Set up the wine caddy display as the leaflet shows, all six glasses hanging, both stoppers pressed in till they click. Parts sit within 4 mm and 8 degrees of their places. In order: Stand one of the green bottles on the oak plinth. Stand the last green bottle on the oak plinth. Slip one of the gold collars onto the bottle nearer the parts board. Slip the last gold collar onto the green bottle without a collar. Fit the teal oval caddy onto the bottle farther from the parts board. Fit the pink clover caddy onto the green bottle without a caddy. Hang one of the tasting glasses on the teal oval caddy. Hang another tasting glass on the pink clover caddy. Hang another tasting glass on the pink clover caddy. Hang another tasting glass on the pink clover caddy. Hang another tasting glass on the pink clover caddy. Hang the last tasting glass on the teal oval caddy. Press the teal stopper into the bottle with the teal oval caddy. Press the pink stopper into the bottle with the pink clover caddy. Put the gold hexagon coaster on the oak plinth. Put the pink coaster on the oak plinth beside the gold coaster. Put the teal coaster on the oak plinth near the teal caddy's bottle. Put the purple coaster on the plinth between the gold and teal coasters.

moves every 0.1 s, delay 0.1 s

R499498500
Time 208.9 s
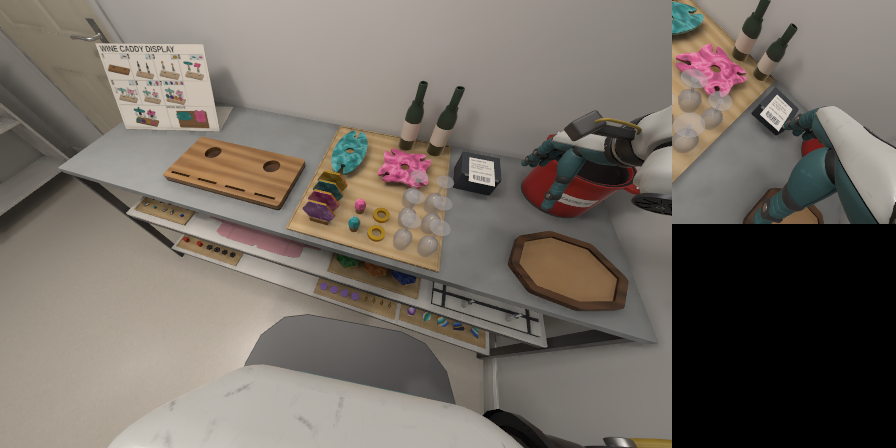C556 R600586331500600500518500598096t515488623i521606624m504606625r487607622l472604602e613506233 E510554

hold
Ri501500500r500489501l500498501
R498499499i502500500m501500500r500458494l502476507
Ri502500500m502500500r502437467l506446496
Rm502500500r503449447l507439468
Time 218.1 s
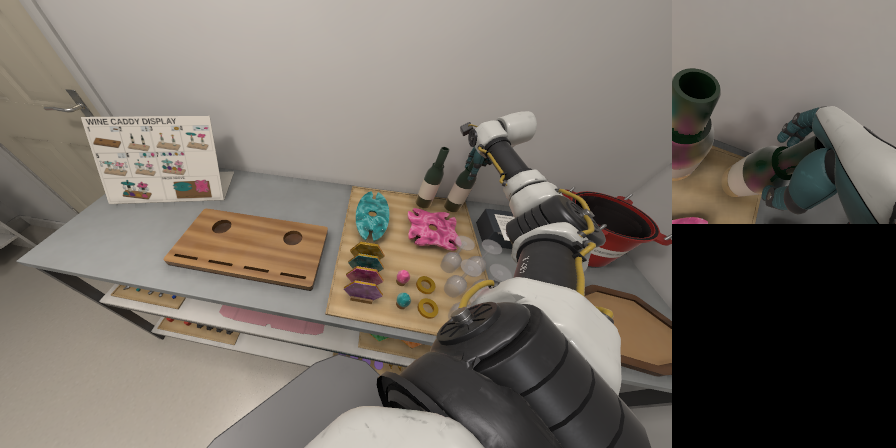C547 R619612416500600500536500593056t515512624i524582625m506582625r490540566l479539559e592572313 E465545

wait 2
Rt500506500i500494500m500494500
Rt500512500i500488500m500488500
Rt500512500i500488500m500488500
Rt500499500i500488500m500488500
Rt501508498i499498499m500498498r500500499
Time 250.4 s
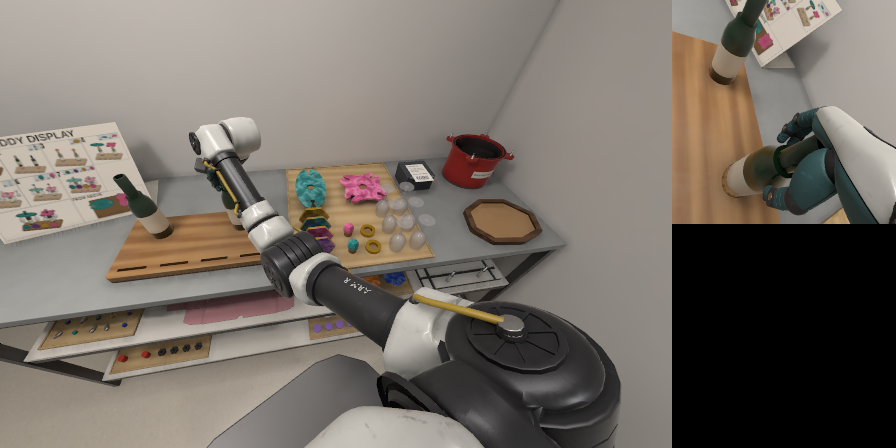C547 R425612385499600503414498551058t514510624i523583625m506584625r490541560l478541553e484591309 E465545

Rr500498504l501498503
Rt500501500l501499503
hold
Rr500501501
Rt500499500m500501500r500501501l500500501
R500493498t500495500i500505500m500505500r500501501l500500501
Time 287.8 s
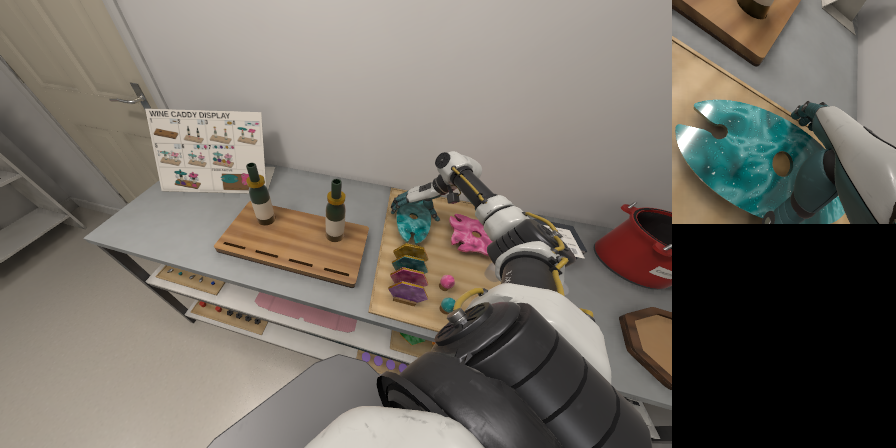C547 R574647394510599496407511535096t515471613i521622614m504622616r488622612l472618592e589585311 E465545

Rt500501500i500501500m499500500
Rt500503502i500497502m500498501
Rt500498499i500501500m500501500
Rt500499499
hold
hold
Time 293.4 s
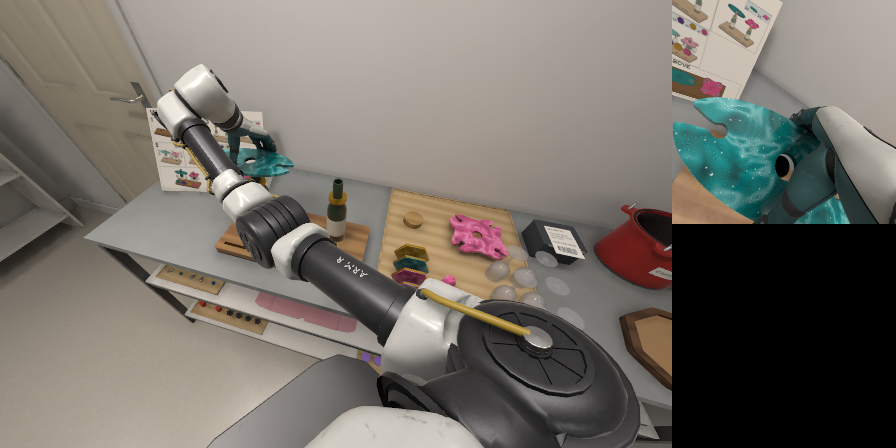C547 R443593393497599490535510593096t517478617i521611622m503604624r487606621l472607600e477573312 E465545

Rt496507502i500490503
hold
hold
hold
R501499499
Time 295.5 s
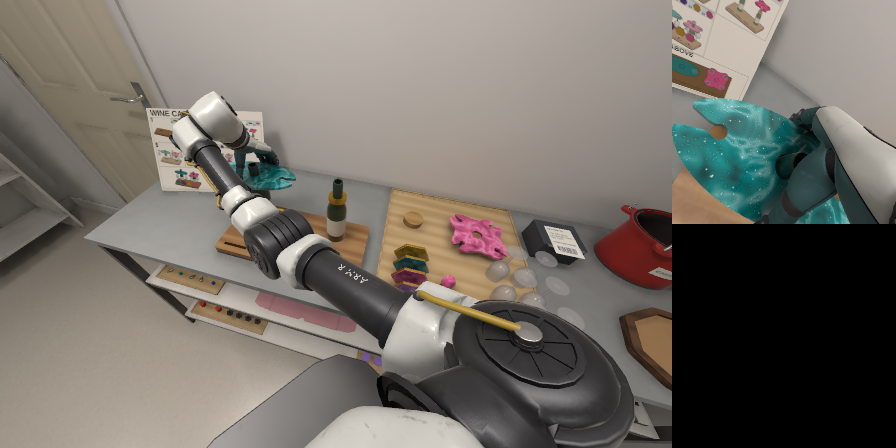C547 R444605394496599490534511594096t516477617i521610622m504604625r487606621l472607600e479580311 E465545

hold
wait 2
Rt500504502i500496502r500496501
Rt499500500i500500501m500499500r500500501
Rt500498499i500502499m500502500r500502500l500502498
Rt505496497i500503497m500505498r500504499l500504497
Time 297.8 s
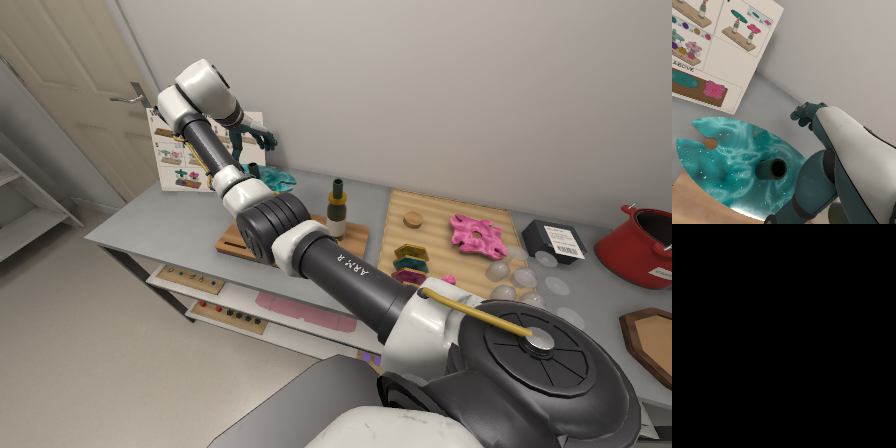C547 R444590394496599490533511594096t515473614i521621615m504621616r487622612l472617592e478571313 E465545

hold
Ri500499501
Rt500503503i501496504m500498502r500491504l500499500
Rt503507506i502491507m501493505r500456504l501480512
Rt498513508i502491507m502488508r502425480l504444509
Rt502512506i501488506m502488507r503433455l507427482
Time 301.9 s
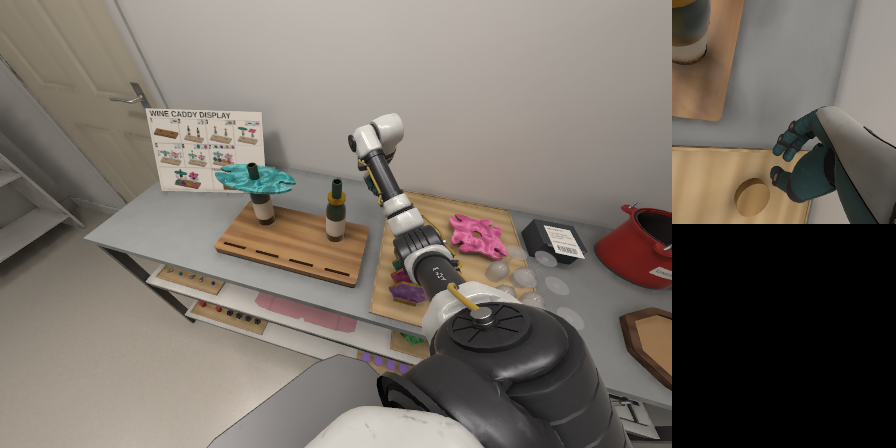C547 R547624397555581481444553563015t515533623i523562625m506563625r490540565l478539559e548601323 E465545

R552518485491484493500
R552517484491485493500
R552517483490485493500
R551516483490486493500
R551515482490486493500
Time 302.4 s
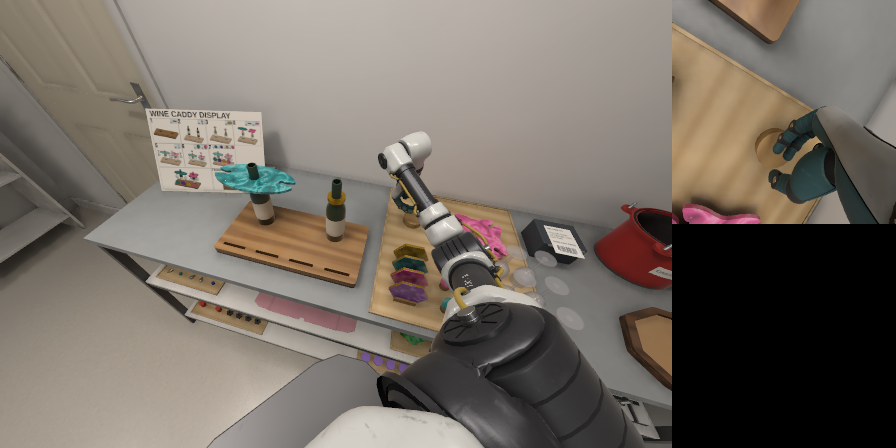C547 R573633390569571485437569536018t515530624i524563625m506563625r490540566l478539559e568600317 E465545

R549513482491486493500
R544509483491488494500
R538506485492489495500
R529503488494491496500
R522501490495493497500
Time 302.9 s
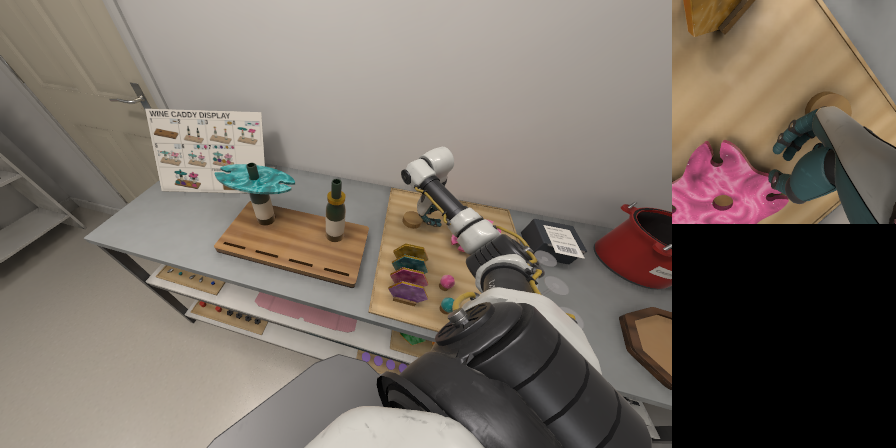C547 R595639383578561490440579512018t515530624i524563625m506563625r490540566l478539559e583594310 E465545

R512499494
R504498497499499499500
hold
hold
hold
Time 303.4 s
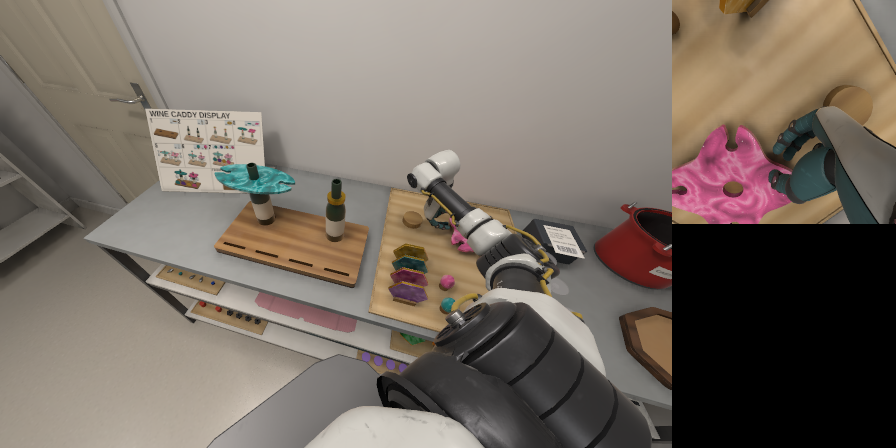C547 R600639381580559492441581506018t515530624i524563625m506563625r490540566l478539559e586592308 E465545

R499505498
R498512497
R499516496
R502514496
R509509496
R514504496
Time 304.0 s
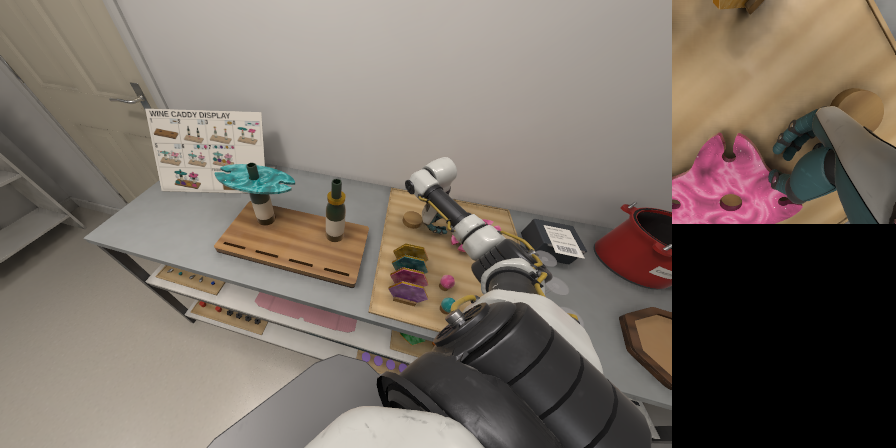C547 R600645380580559492441581506018t515530624i524563625m506563625r490540566l478539559e585595308 E465545

R517501497
R517499497
R515498497
R513498497
R508498498
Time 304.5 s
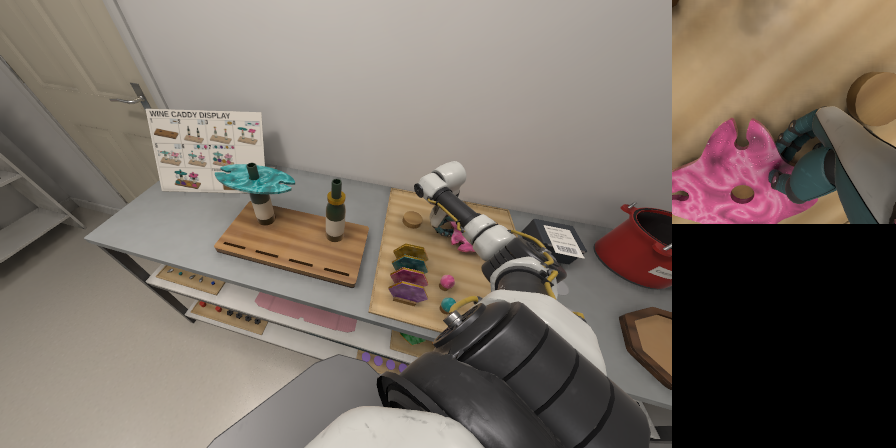C547 R608647379580559492441581506018t515530624i524563625m506563625r490540566l478539559e589591306 E465545

hold
Rm500501501
hold
hold
R499497498500500495500t500504500i500495500m500495500
R499496498499500490500
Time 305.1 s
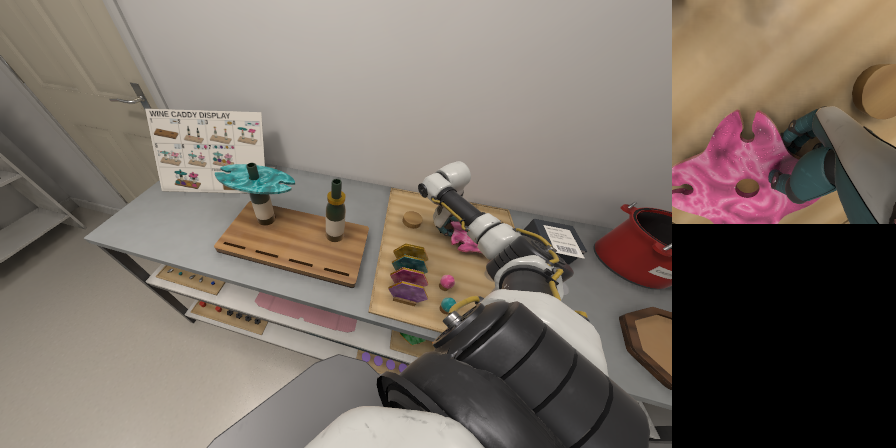C547 R610646379581559492442581506018t515530624i524563625m506563626r490540566l478539559e589591306 E465545

R498495498499500487500i500500499m500494500
R498494498499500487500t500504501i500502500m500494500
R498494498499500488500t500503500i500503500m500499499
R498495499499500491500t500504500
Rt500504498i500498499m500496498
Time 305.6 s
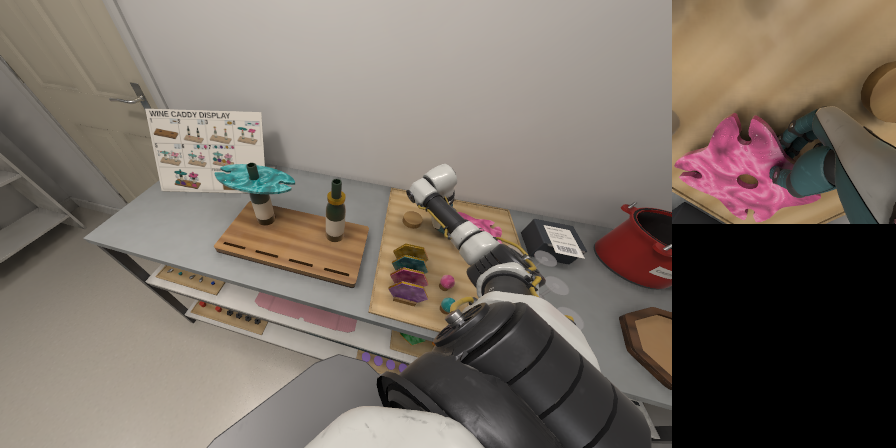C547 R610644379590543491457590505010t515535625i524562625m506557626r490540566l478539559e583598307 E465545

R499497499500500498500t501511496i499494498m500491497r500501498l501500498
Rt502518493i498491497m499487495r500500497
Rt502520492i498491497r500500497l501500497
Ri499493498m499488494r500500497
Rr500500497l501500497
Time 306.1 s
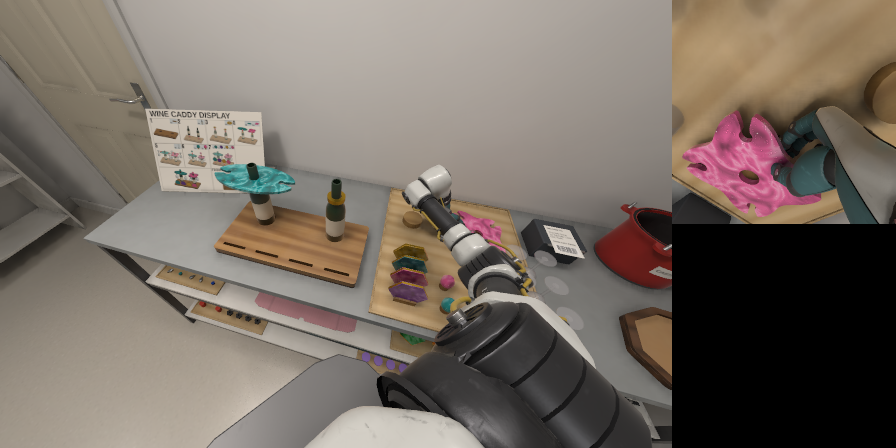C547 R610644379592539490461592504004t516539624i523559624m506556626r490540564l479539557e580600308 E465545

Rr500500497
Rt501518493r500500497l500500498
Rr500500497l500500498
hold
Rr500501498l500501498
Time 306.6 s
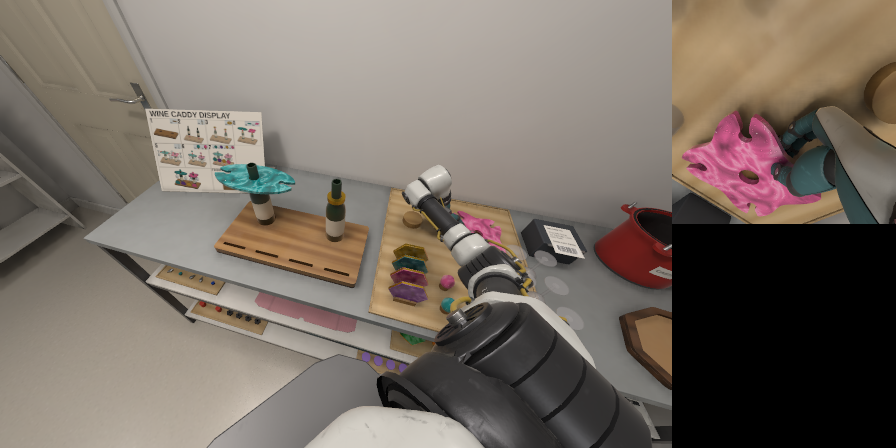C547 R610644379592539490461592504003t516539624i523558624m507556626r491540559l479539553e580600308 E465545

R500497498500500498500
R500494498500500496500
R499493498500500494500r499501499l500501499
R499492499500500493500
R499492499499500492500
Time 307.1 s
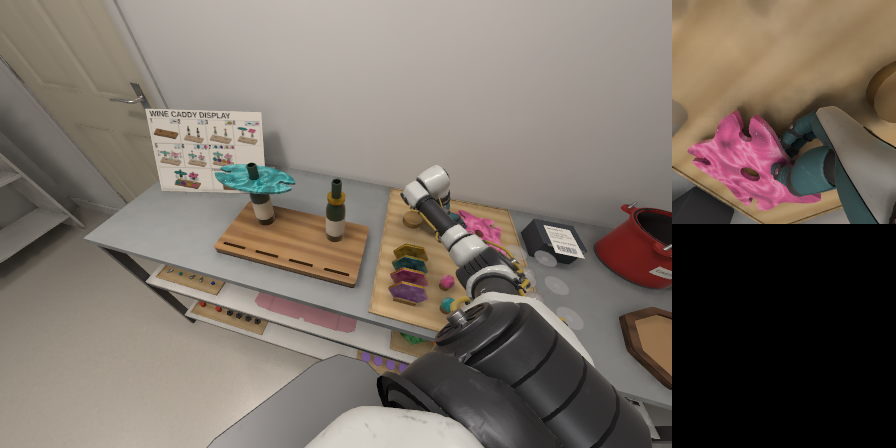C547 R610643379593535490466594504003t516539624i523558624m507556625r490541557l479540552e579601308 E465545

R499491498499500492500i499494498r500502499l500501500
R498491498499500492500
R499490498499500491500
R499486499499500488500
R499481499499500485500
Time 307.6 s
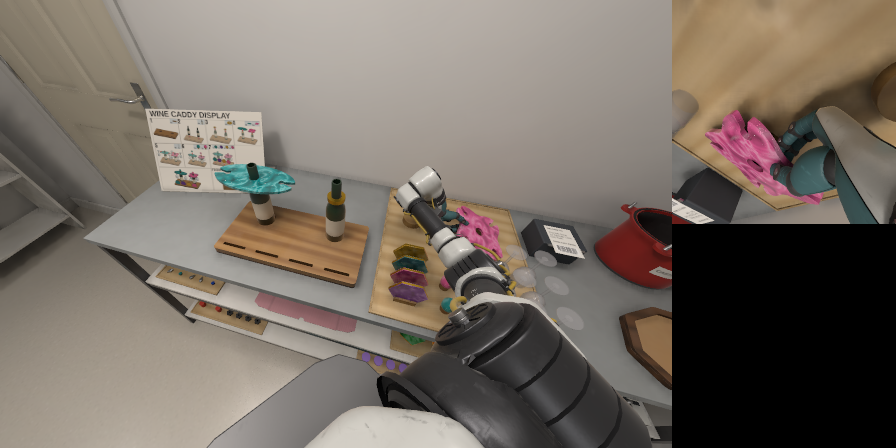C547 R610639379597522490478598502003t517538624i523558624m507554624r490543556l478542551e574604309 E465545

R499477499499500484500t499520491i500495498m498491496
R499477498498500484500
R498479499499498487500
R496483500499496492500
R493482501500492495500
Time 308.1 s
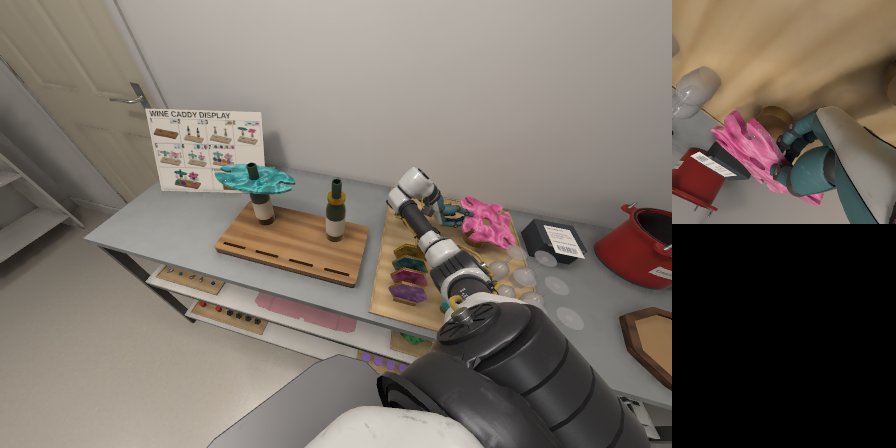C547 R610629379600498490502600500003t516538624i524558624m506554624r490543556l478542551e568607310 E465545

R489478502500488497500
R483473504500484497500
R477469506501482497500
R472466507501481497500
R471463507502481498500
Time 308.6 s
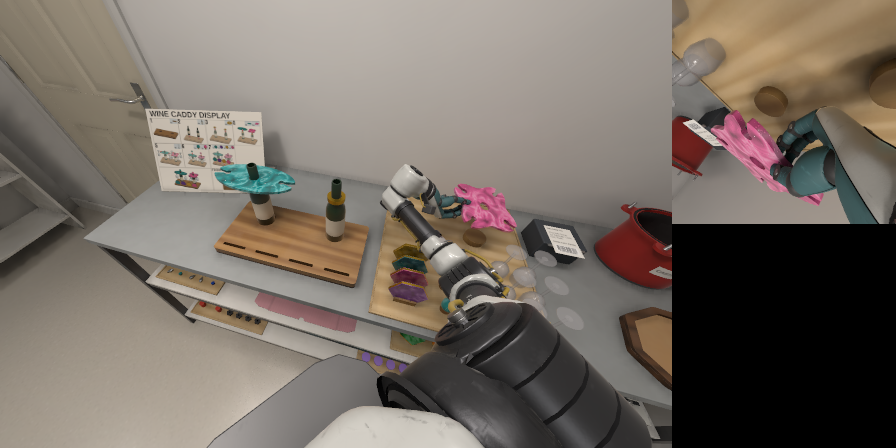C547 R603618382599492512508600501003t516538624i524558624m505554624r490543556l478542551e572608306 E465545

R472463506502481498500
R474465504502481499500
R475467504501481500500
R476467504501481501500
R477469504501483501500t498520492i499496499m500492497
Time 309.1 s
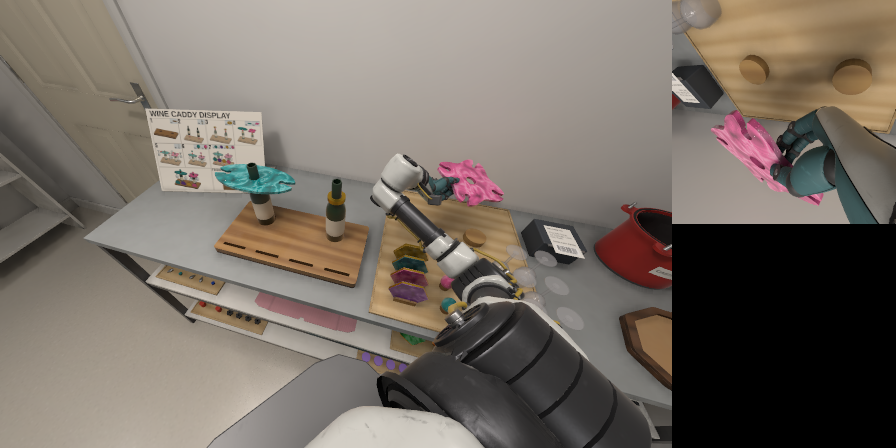C547 R588600387588491547507600507003t516538624i524558624m505554624r490543556l478542551e580604304 E465545

R479472502501485500500
R481476502500488500500
R485481501500490499500
R489487500501493499500
hold
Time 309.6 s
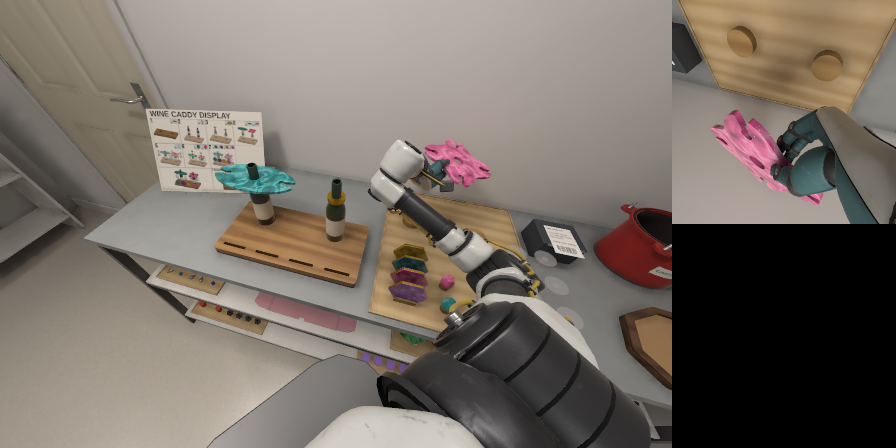C547 R579589390576491564505600508003t516538624i523558624m506555625r490543556l478542551e584599305 E465545

hold
hold
hold
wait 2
R499498500
hold
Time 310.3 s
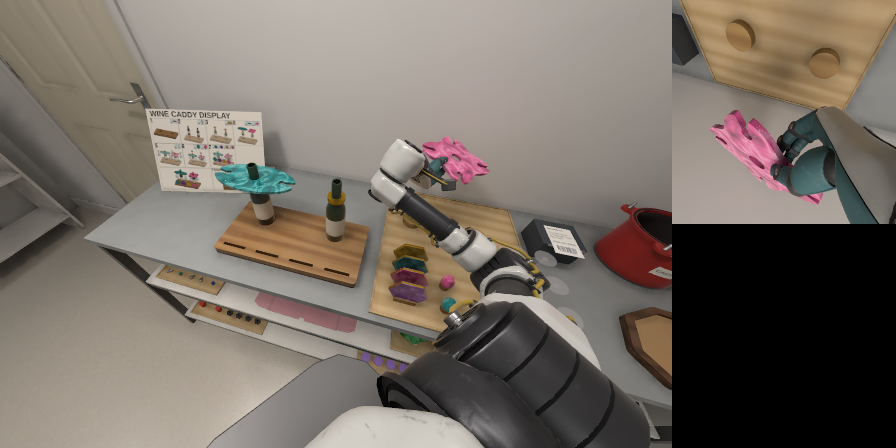C547 R577588390574490567505599509003t516538624i523558624m506555625r490543556l478542551e585598305 E465545

hold
hold
hold
B502506494
B505515485
Rt497520491 B508526474
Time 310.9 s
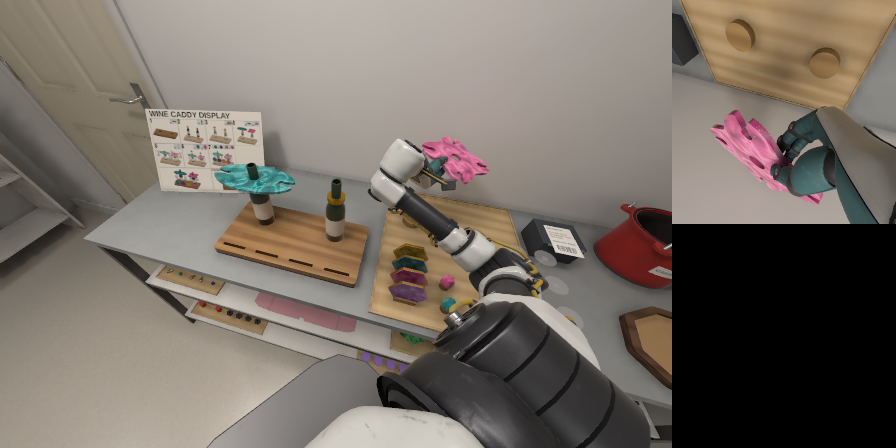C547 R577589390574491567505599509003t516538624i523558624m506555625r490543556l478542551e583598305 E465545

B511537464
B515545455
B518553448
B519557443
B521560439
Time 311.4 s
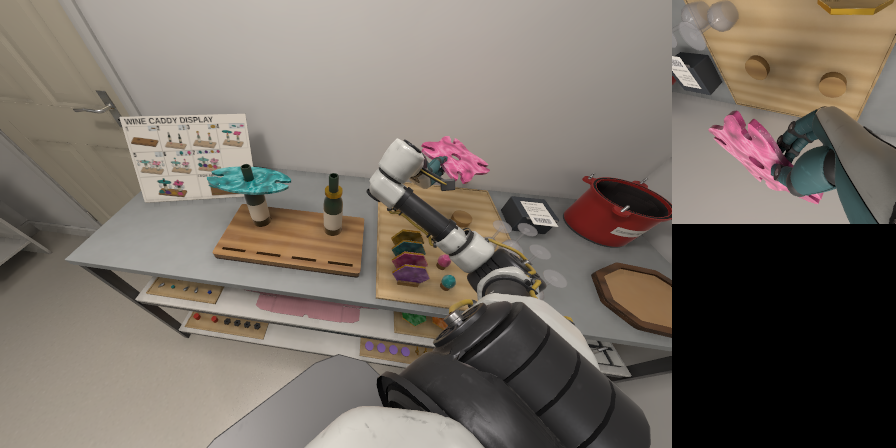C547 R577588389574490567505599509003t515538624i523558624m506555625r490543556l478542551e583599305 E465545

R499499501 B522562437
B522562437
B521560440
B519555445
B516548452
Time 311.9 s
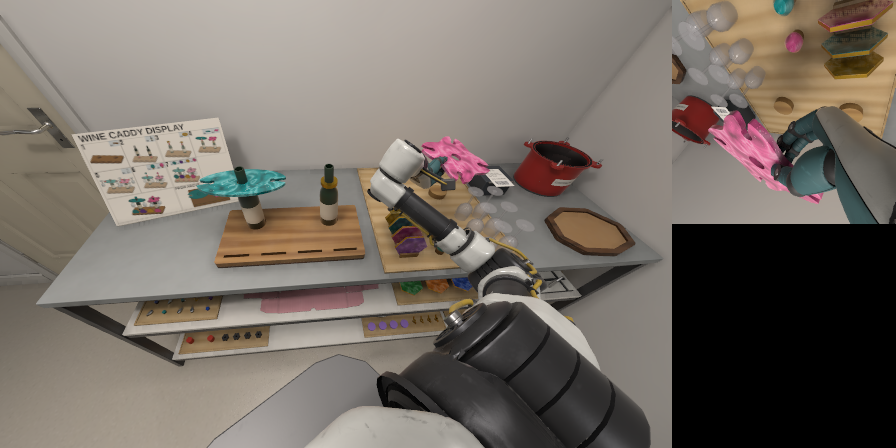C547 R577588390574490567505599509003t515538624i523558624m506555625r490543556l478542551e584599306 E465545

R502500501 B513541459
B510531469
B507521479
B503510489
hold
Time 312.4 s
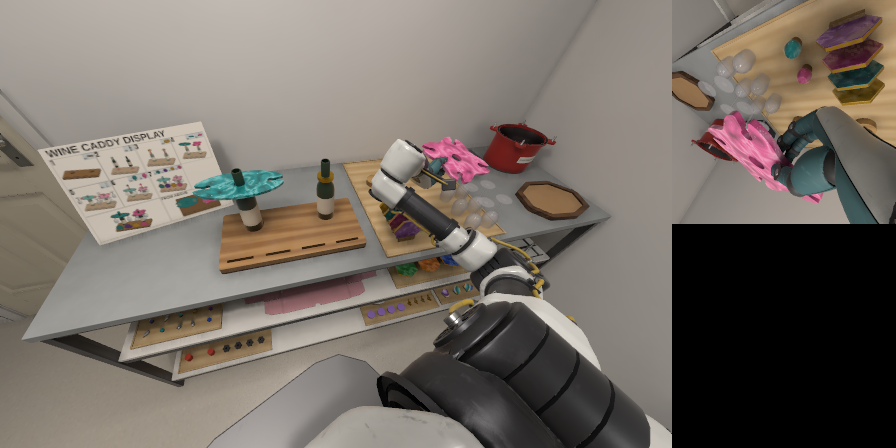C547 R578588391574490566505599509003t515538624i523558624m506555625r490543556l478542551e586598306 E465545

hold
hold
hold
hold
hold
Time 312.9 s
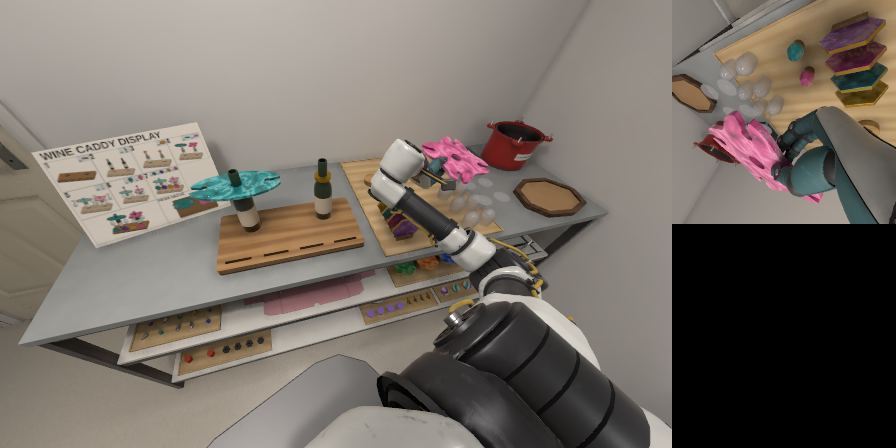C547 R577588390574490567505599509003t515538624i523558624m506555625r490543556l478542551e584599305 E465545

hold
hold
R499498499 B502501500
B508505500
B517510500
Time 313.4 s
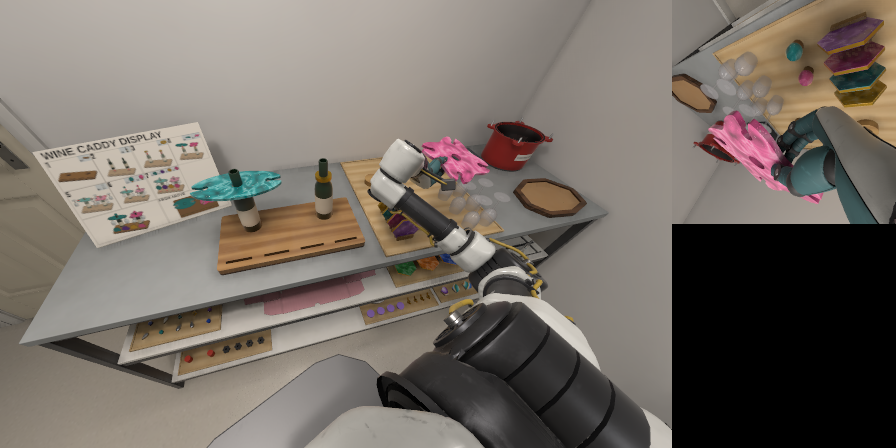C547 R577588390574490566505599509003t515538624i523558624m506555625r490543556l478542551e582599306 E465545

B523512499
B519510499
hold
hold
hold
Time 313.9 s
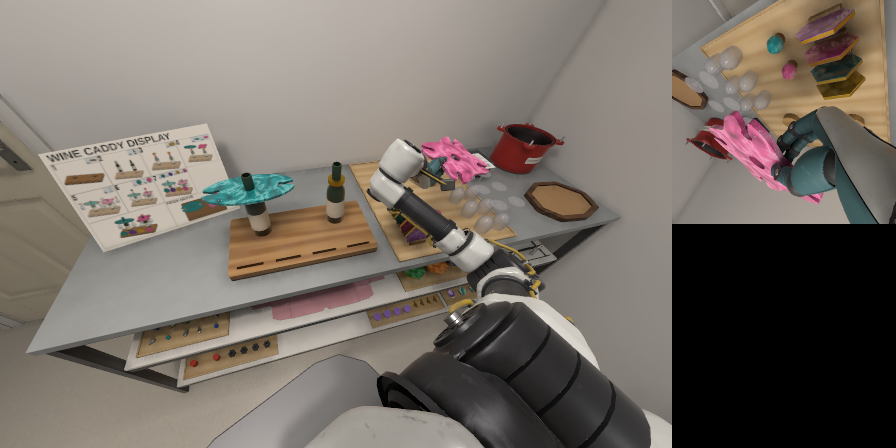C548 R578588389574490567505599509003t515538624i523558624m506555625r490543556l478542551e587599303 E465545

hold
hold
hold
hold
hold
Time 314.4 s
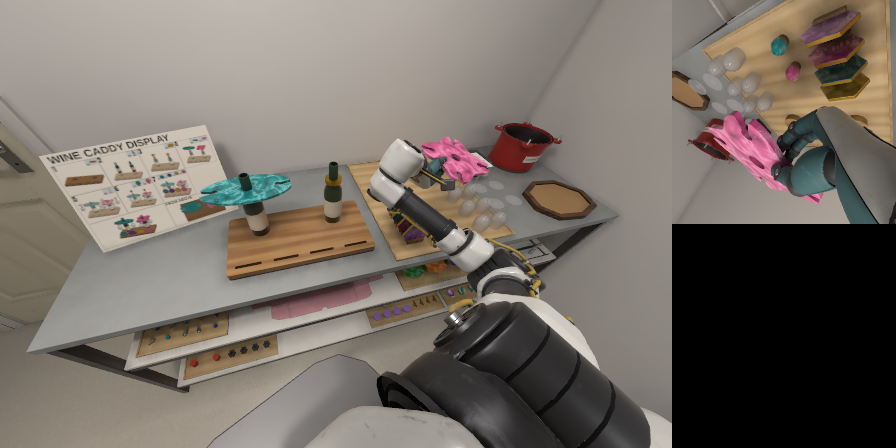C547 R577588390574490567505599509003t515538624i523558624m506555625r490543556l478542551e584599305 E465545

hold
hold
hold
R492499499500496499500
R484501499499492499500
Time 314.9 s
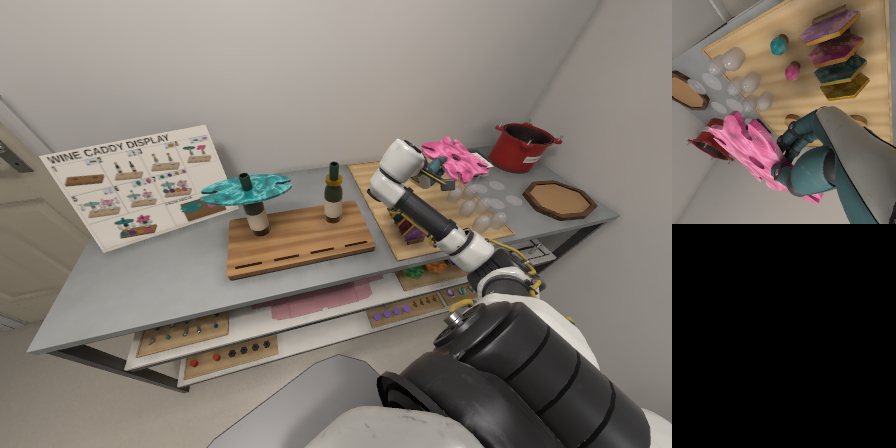C547 R577588390574490566505599509003t515538624i523558624m506555625r490543556l478542551e584599305 E465545

R475501499499487499500
R469500498499484498500
R466499496499482497500
R464498494500481497500
R463497493501480497500
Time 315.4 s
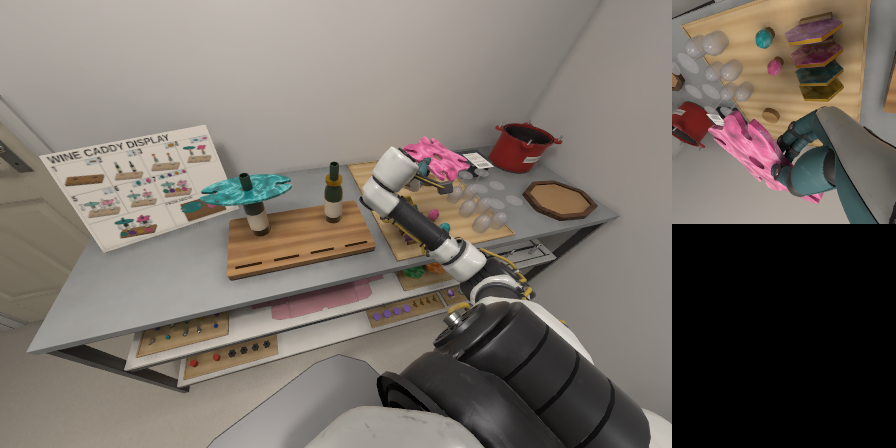C547 R563589390555490583505600508003t515538624i523558624m506555625r490543556l478542551e580606302 E465545

R463496493501481497500
R462496492500481496500
R461496492500481496500
R460496492501481496500
R461496492501481496500
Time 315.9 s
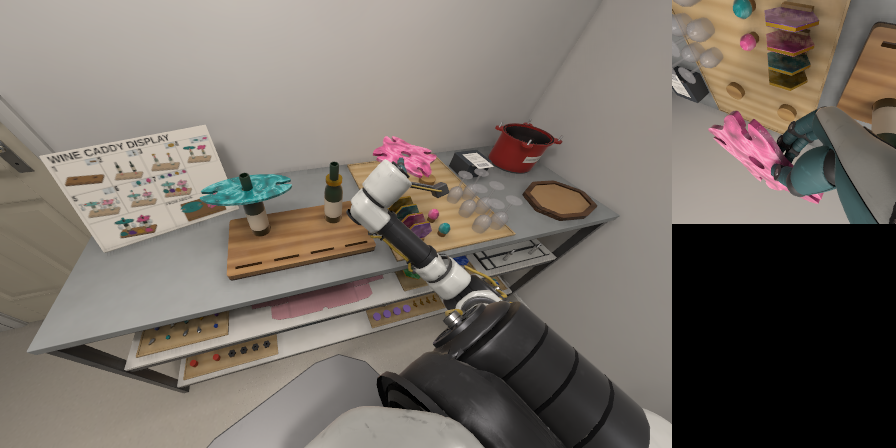C547 R545589388527489596508599510003t515538624i523558624m506555625r490543556l478542551e573614298 E465545

R461497492501481497500
R462497492501481497500
R463498492502481497500
R465498492502481497500
R467499493502483497500
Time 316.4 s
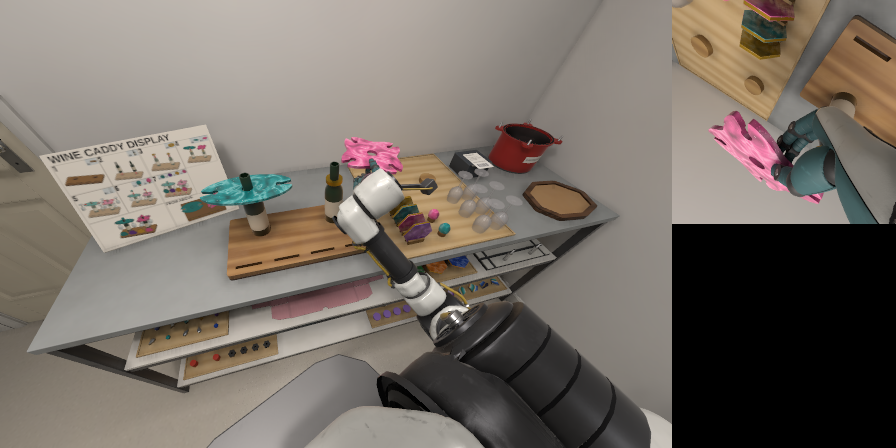C547 R524588384491486599509599514003t515538624i523558624m506555625r490543556l478542551e559624292 E465545

R470500493503484497500
R472501494503486497500
R475502494503487497500
R479502495502489497500t497519492
R484501495502492498500
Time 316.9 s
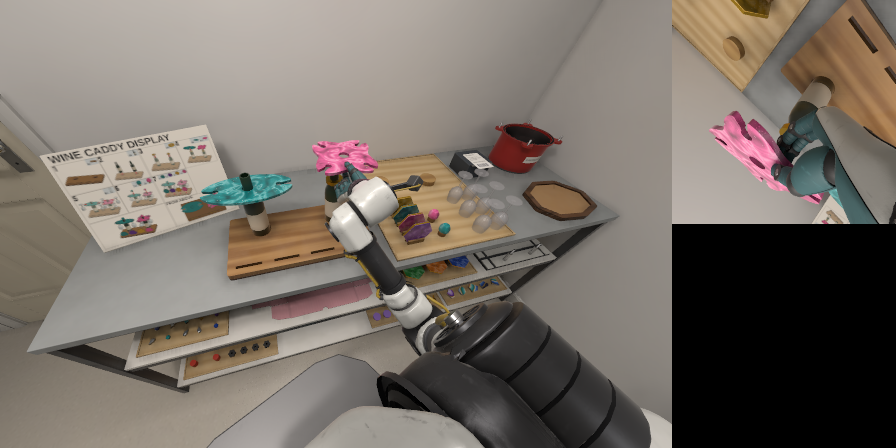C547 R510589382468484593510598520003t515538624i523558624m506555625r490543556l478542551e553628288 E465545

R491499496501495499500
hold
hold
hold
R500501498501501501500
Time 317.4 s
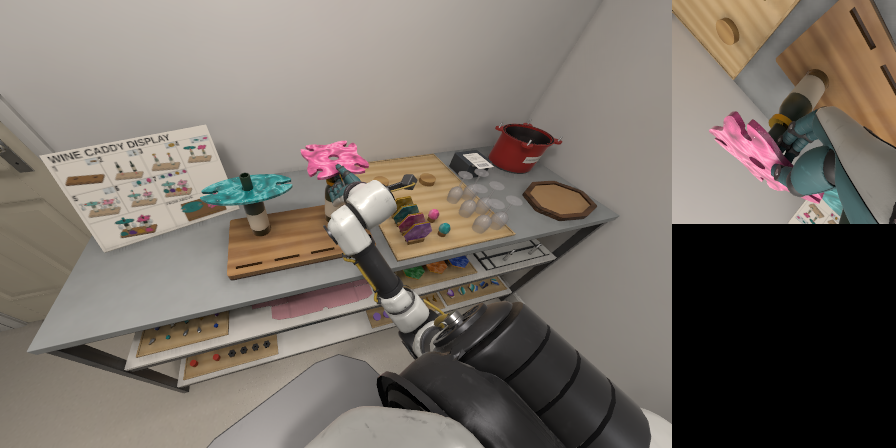C547 R506590381460484590510597521003t515538624i523558624m506555625r490543556l478542551e552628287 E465545

R500503497
R500505497501502501500
R500505497
R500506498
R500506498
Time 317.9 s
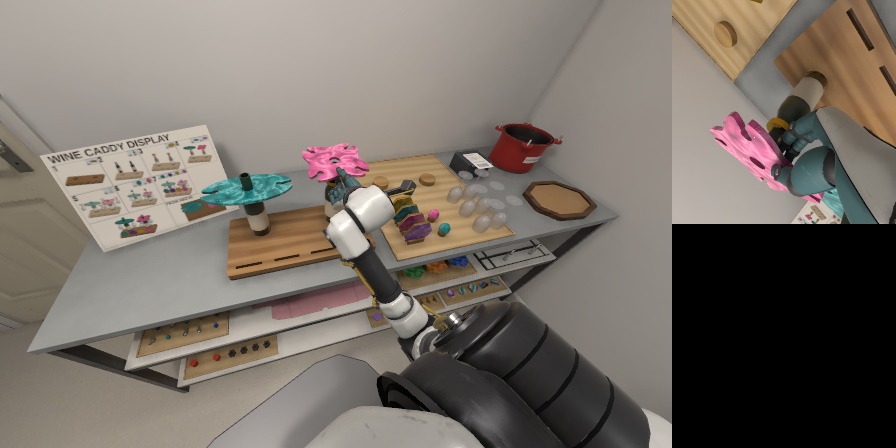C547 R506593380462483591509597522003t515538624i523558624m506555625r490543556l478542551e551630283 E465545

R500505499
R499504499
R499502499
R499500498
hold
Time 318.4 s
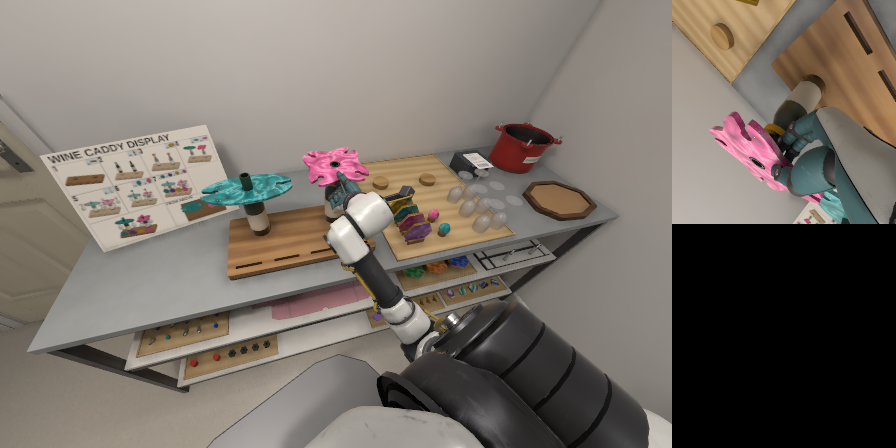C547 R506596380462483591509597522003t515538624i523558624m506555625r490543556l478542551e552630281 E465545

hold
R499498499
R499502499
R499509499
R499515499
R499517499
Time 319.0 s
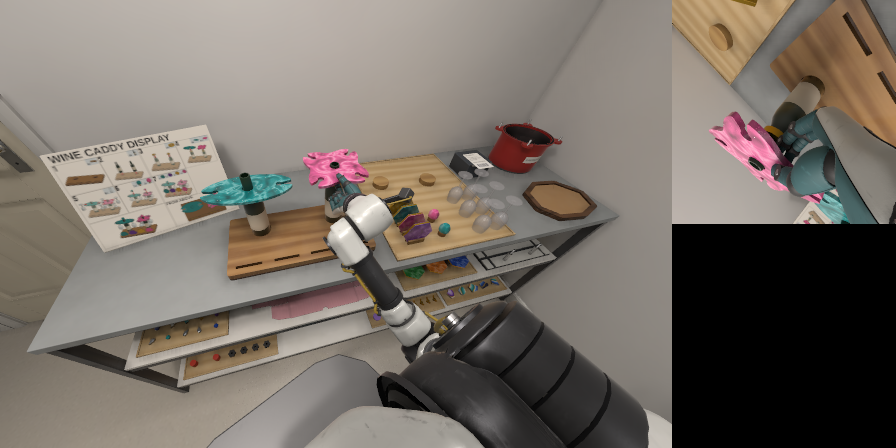C547 R506598380462483591509597522003t515538624i523558624m506555625r490543556l478542551e552631280 E465545

R499516498
R499513498
R499508499
R499502499
R499499499500499500500
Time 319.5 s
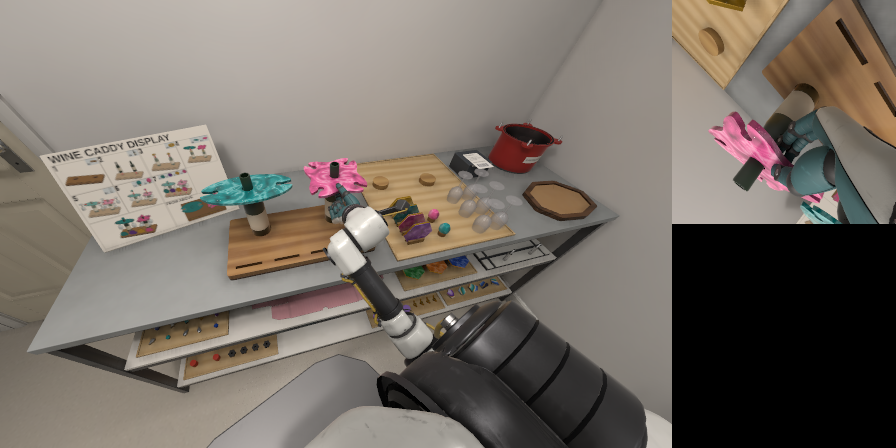C547 R506606380462483591509597522003t515538624i523558624m506555625r490543556l478542551e553632274 E465545

hold
hold
Rt498515494i500497499m500493497
Rt499505498i500499500m500498499
Rt500499500i500501500m500501500
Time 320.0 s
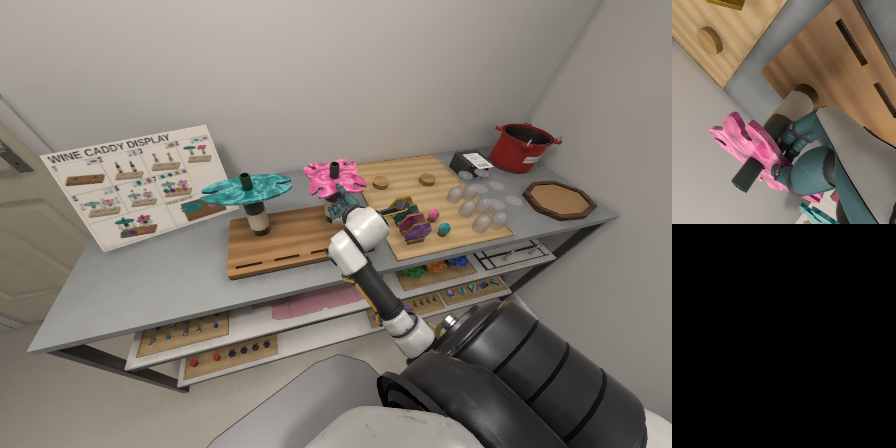C547 R506606380461484591509597522003t515538624i523558624m506555625r490543556l478542551e554632275 E465545

Rt500497500i500504500m500503500
Rt500496500i500505500m500505500
Rt500489500i500512501m500512500r500498503l501498502
Rt500491500m500513500r500497504l500499503
Rt500494500i500505501m500508500r500499505l501498506
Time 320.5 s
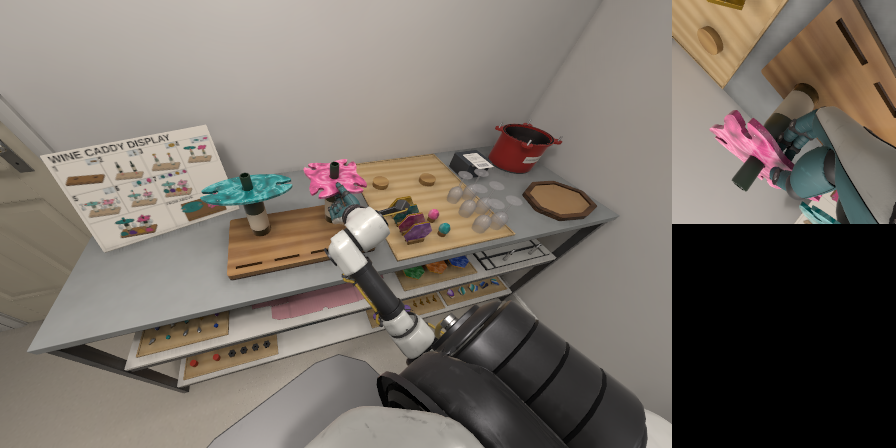C547 R506605380461483591509597522016t515532624i523564624m506561625r490543557l478541552e554632275 E465545

Ri500498500m500501500r500499503
Rr500500502l500500503
Ri500498500r500500502l500500502
R499499499r500500502l500500502
Rr500500502
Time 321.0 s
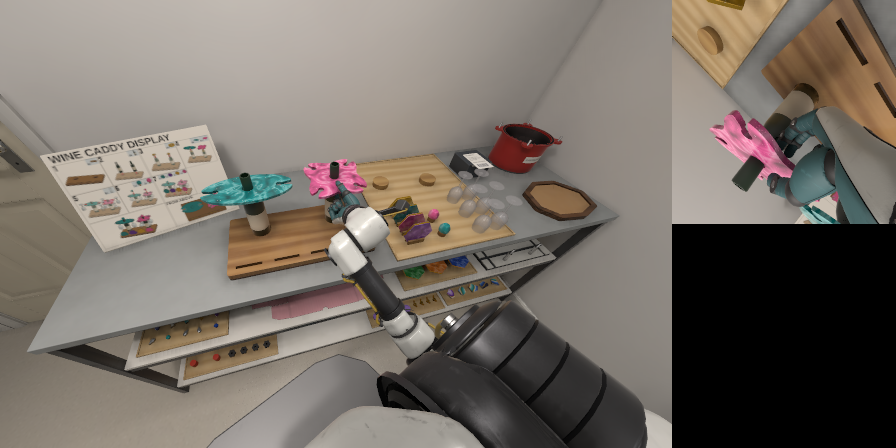C547 R506606380461483591509597522027t515526624i523568625m506568625r490541563l478539559e554632275 E465545

Rr500500502
R502500493t500493500i500507500m500507500r500500502
R506501483
R510502476500501500500r500500501
R512502474500502501500
R514502479500504504500
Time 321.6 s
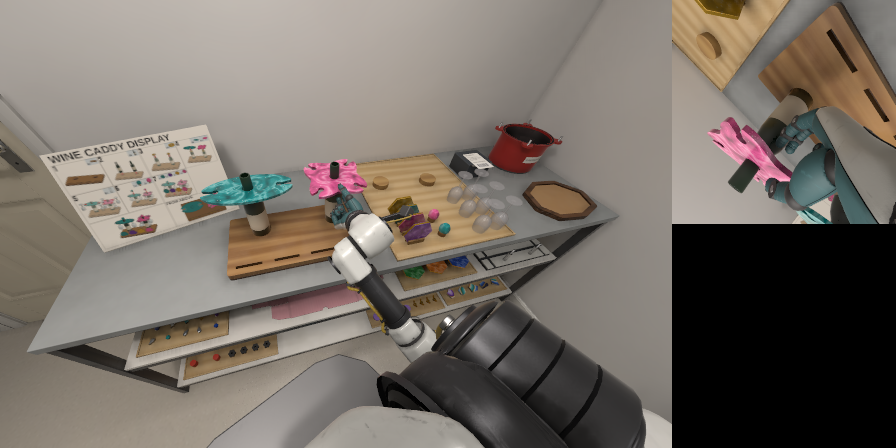C547 R509607375462483591509597522040t515520624i523574625m506574625r490540565l479540559e558631270 E465545

R515500487500507508500
R517498495499510511500
R517497498499511513500
R517497500500512514500
R516497500501512514500
